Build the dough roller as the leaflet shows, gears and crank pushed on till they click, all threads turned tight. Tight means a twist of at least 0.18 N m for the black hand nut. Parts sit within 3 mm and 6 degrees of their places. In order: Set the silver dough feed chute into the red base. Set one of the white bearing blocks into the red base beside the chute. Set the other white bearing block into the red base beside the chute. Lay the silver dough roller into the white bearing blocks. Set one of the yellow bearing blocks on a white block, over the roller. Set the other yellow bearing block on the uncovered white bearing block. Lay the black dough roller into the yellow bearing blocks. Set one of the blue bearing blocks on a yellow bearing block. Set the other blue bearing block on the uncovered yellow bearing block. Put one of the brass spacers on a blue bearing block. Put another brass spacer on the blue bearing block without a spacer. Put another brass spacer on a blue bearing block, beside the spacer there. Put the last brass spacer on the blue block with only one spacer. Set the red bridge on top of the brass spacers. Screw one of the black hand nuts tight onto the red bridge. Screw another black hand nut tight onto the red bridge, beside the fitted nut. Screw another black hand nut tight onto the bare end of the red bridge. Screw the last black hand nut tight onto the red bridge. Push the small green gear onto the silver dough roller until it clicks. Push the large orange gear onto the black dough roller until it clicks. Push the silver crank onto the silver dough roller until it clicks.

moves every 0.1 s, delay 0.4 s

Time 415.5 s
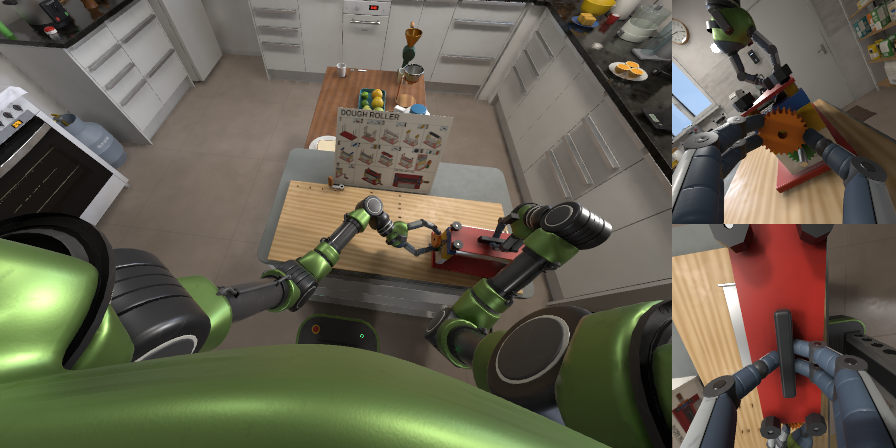C563 R619656316500600500481500402009t500489644i512516646m488516646e568654251 L578671323598499482487565425041t500529645i512471646m488471647e469648281 E508562

hold
L498499499500500500500
hold
Lt500479494i500518495m500519495
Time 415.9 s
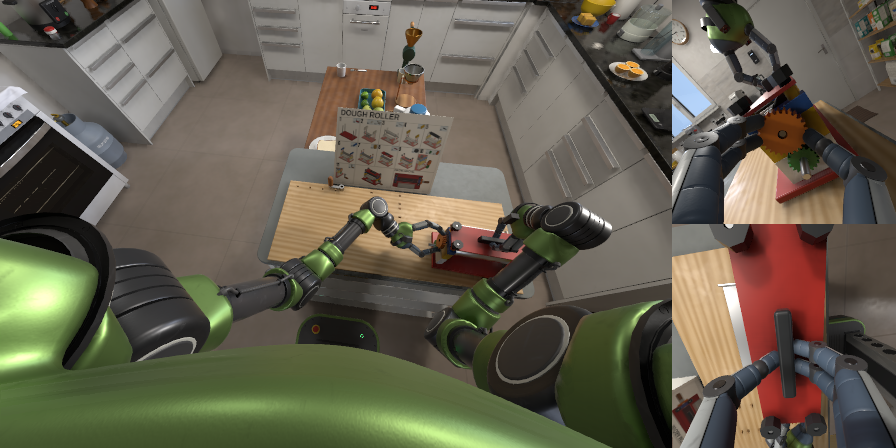C563 R619656316500600500481500402009t500489644i512516646m488516646e568654251 L581671322598499482487565425041t500529645i512471646m488471647e471647281 E508562

L500499499t500468487i500527490m500528490
L501499498t500466485i500529489m500530489
L504499498t500466485i500529489
R496498500 L506499497
L508499497
R495498500 L509499497
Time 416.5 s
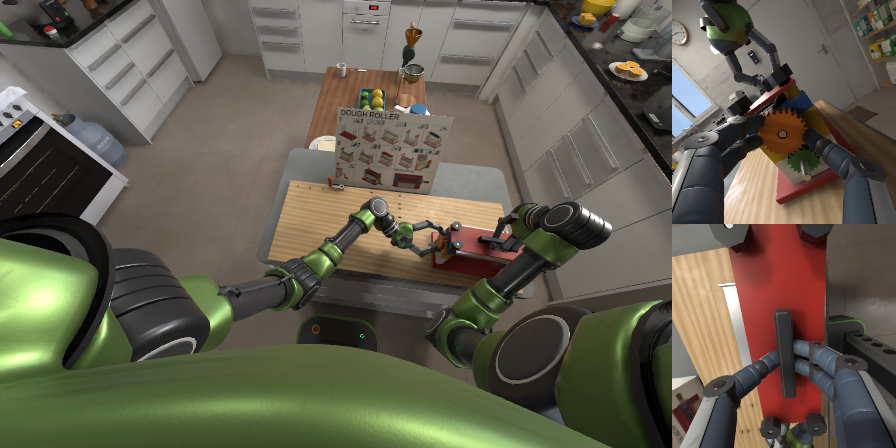C563 R619656316500600500481500402009t500489644i512516646m488516646e568654251 L582671322598499482487565425040t500528644i512472646m488471646e471647281 E508562

L512498496
R494498500 L514498496t500466484i500529490m500529490
R493498500 L517498495
L518498495
